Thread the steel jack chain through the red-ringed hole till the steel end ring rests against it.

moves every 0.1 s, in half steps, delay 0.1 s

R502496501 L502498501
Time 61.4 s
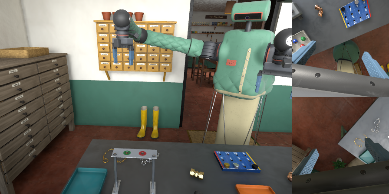C519 R467541490500600500576500435110e489504614 L631562428500600500424500565110e753525399

R504498499500504500500
R506500493500508500500
R511506483500516500500
R515512469500528500500
R521518458500534500500
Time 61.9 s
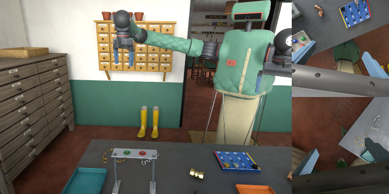C519 R469542486500600500567500426110e489504610 L631562428500600500424500565110e753525399

R524524449500536500500
R525530443499538502500
R527534439499538502500
R528536442500538500500e504504430
R525538445500538500500
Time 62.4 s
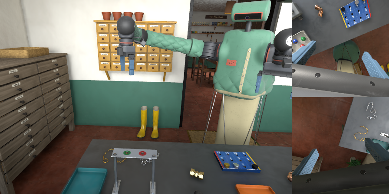C519 R475552470500600501538501407110e489505597 L631562428500600500424500565110e753525399

R525538445498538501500
R524542447498536499500
R522544448498536499500
R521548450500536500487
R523548451499538502500
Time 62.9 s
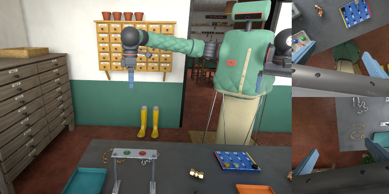C519 R481564455500600500504500400110e490508583 L632562428500600500424500565110e753525399

R522550454499538502474
R521552456498536499500e512520439 L501496504
R519556458498538499482e513524437
R518558460500538500500
R517560463500538500488
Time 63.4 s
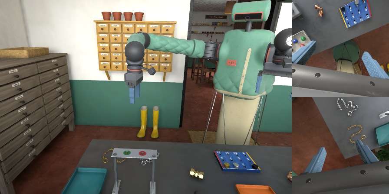C519 R487579443500600501469501405071e493513570 L632562428500600500424500565110e753524399

R515560465498538501500
R514562469498538501487
R512564472500538500500
R511566476500536500487
R511570478500536500500
